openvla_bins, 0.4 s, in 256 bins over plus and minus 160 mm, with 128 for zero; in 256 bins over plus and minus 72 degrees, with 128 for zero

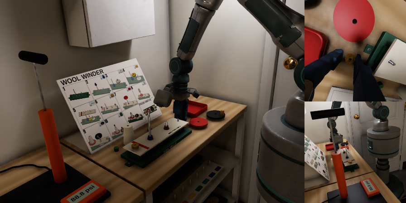R 117 88 1125, -1 96 29, -56 23 -80, 34. Base. Camera 517, -6 -93 -37

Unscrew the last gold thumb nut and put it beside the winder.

125 113 120 128 129 128 96 128 128 128
